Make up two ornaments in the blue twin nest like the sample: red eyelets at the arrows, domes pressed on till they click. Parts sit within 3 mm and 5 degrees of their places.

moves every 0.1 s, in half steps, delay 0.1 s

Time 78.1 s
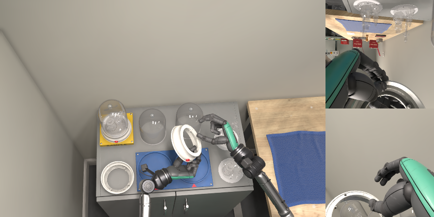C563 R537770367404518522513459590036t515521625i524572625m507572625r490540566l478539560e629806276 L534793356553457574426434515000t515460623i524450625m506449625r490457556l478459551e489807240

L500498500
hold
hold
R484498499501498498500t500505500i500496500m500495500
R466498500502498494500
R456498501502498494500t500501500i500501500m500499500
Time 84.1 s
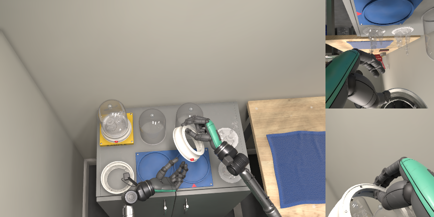C563 R523773369406526521508456590000t515543622i523554625m506556624r490543556l478541551e618806280 L516803345566465567444418512036t515479624i524428625m506428625r490460566l479461559e478804232

R508558496505500470500 L453512504514510536500
R508570496507500464500 L451514503514510536500
R508574496508498461500 L453514504512508533500
R507576498508498461500 L453514504512508533500
R507574498508500461500 L453512504514508536500
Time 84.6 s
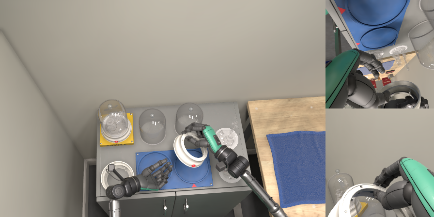C563 R525792368418552523492450586000t515543622i523554625m506555624r490543556l478541551e625805281 L504807346580480557473404505036t515479624i524428625m506428625r490460566l479461559e469799235

R506574496508500463500 L453512504514508536500
R506576496506500462500 L453512504512508533500
R506576496506500460500 L453512504512508533500
R505578497508498461500e504496506 L455512504512508535500
R505580497507498466500t506530483e501498503 L455512504512508535500
